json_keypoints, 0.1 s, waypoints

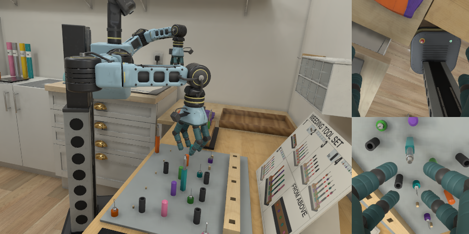R 291 -518 155, 0 0 -100, -59 80 0, 26, tips 19 -21 131, 19 21 131, -19 20 131, -19 -21 131. L 393 224 299, 0 0 -100, 0 -100 0, 112, tips 19 66 131, 19 -66 131, -19 -66 131, -19 66 131. Base. Camera 84 -1197 466, 21 93 -29, 98 -20 6
{"right": {"points": [290.5, -518.3, 275.2, 304.6, -536.4, 155.2, 277.3, -499.3, 155.3], "thumb": [18.6, -21.0, 130.7], "index": [18.6, 21.3, 131.0], "middle": [-18.6, 20.4, 131.1], "ring": [-18.6, -20.9, 130.8]}, "left": {"points": [393.4, 223.5, 419.1, 393.2, 157.7, 299.0, 393.1, 289.4, 299.1], "thumb": [18.6, 66.1, 131.0], "index": [18.6, -66.1, 131.0], "middle": [-18.6, -66.1, 131.0], "ring": [-18.6, 66.1, 131.0]}, "base": [0.0, 0.0, 0.000]}

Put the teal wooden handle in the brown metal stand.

{"right": {"points": [290.2, -517.7, 225.9, 304.0, -537.0, 106.0, 277.0, -499.0, 105.8], "thumb": [18.6, -21.7, 130.7], "index": [18.6, 22.2, 130.9], "middle": [-18.6, 20.0, 130.5], "ring": [-18.6, -21.2, 130.7]}, "left": {"points": [393.2, 223.9, 419.1, 393.1, 158.0, 299.1, 393.1, 289.7, 299.0]}, "base": [-0.1, 0.0, 0.000]}
